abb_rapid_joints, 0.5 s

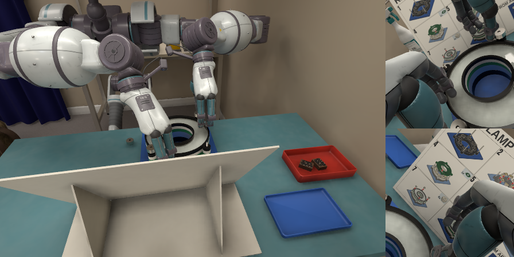R joints 129 6 -88 86 -117 72 -120, 782 267 101, 1 0 -100, 91 41 1, 41, tips 32 25 154, 34 87 155, 9 87 154. L joints 118 85 -74 130 66 -76 56, 617 395 97, -1 0 -100, -99 -16 1, 63, tips 17 -3 153, 34 -87 155, 9 -87 154. Torso joints 312. Base. Camera 1207 330 482, -81 5 -59, 7 100 -2
T_ROB_R: MoveAbsJ [129.0,6.2,-88.0,85.6,-117.5,72.2,-120.1], vmax, fine, tool0;
T_ROB_R: g_MoveTo 41.0;
T_ROB_R: Set_thumb [32.3,25.4,153.8];
T_ROB_R: Set_index [33.9,87.1,154.9];
T_ROB_R: Set_middle [9.4,86.6,154.5];
T_ROB_L: MoveAbsJ [118.0,84.8,-74.4,129.9,65.7,-76.0,56.2], vmax, fine, tool0;
T_ROB_L: g_MoveTo 63.1;
T_ROB_L: Set_thumb [16.6,-3.3,153.2];
T_ROB_L: Set_index [34.0,-87.0,154.8];
T_ROB_L: Set_middle [9.1,-86.6,154.4];
Set_torso [311.7];
Set_base [0.0,0.0,0.0];

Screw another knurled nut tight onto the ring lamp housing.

T_ROB_R: MoveAbsJ [128.9,9.7,-88.0,90.0,-117.9,72.6,-119.2], vmax, fine, tool0;
T_ROB_R: g_MoveTo 33.7;
T_ROB_R: Set_thumb [20.6,32.1,152.3];
T_ROB_R: Set_index [33.8,87.3,154.9];
T_ROB_L: MoveAbsJ [123.4,84.7,-79.7,132.8,64.8,-76.8,59.1], vmax, fine, tool0;
T_ROB_L: g_MoveTo 15.0;
T_ROB_L: Set_thumb [21.0,-52.9,147.0];
T_ROB_L: Set_index [34.0,-87.3,154.8];
T_ROB_L: Set_middle [9.1,-86.4,154.4];
Set_base [0.3,0.2,0.0];
